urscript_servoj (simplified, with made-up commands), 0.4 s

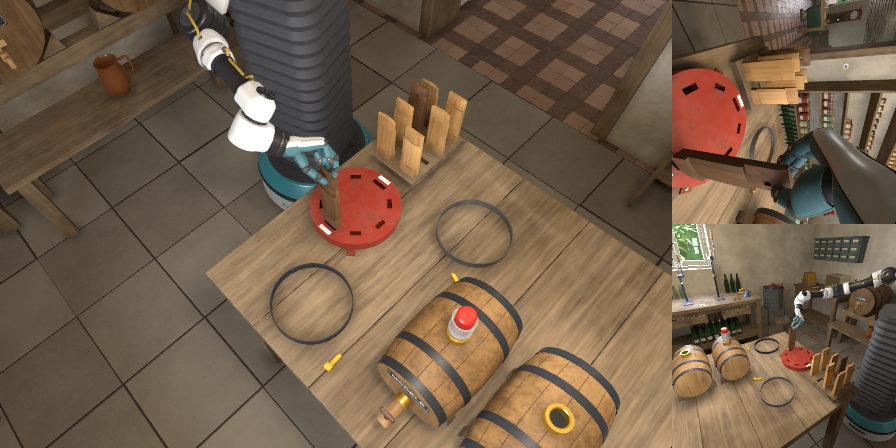R joints 14 63 62 110 -62 -127, 474 -607 998, 68 -20 -71, 28 96 0, 8, tips 15 36 124, 24 59 125, 6 59 125, -10 43 56, -22 42 51. Torso joints 454. Base. Camera 874 -1169 1909, -30 43 -85, 87 50 -5
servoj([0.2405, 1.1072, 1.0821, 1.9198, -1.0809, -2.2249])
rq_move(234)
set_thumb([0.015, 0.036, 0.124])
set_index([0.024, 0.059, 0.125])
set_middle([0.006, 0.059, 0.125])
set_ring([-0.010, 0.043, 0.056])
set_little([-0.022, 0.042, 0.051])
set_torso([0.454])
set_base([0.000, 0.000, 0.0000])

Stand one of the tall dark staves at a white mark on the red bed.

servoj([0.2416, 1.0997, 1.0673, 1.9208, -1.0832, -2.2416])
rq_move(255)
set_thumb([0.015, 0.052, 0.118])
set_index([0.022, 0.051, 0.123])
set_middle([0.006, 0.051, 0.122])
set_ring([-0.011, 0.043, 0.055])
